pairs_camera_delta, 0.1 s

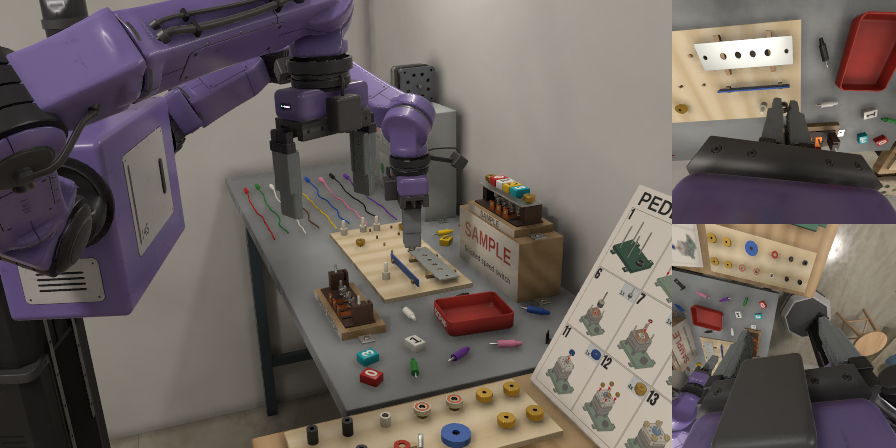R -8 -33 758, 7 94 35, -77 27 -58, 94. L 134 26 1187, 6 94 34, 3 34 -94, 10. Base. Camera 545, -6 -94 -35

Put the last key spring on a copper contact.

R: position x=+0 y=+0 z=+0 | L: position x=-18 y=+0 z=-20 rotation rx=+0.7 ry=+11.2 rz=+4.2 grip=-4 | base forward=+0 left=+0 turn_left=+0.0
